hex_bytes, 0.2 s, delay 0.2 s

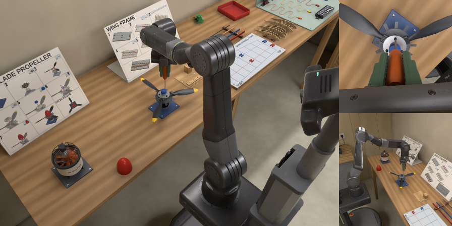R -19 870 1012, 0 100 0, 99 0 -12, 20. Base. Camera 1068, 0 75 67, 100 0 0

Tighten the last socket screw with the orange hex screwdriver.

80080880B801807ABCFFF800800800
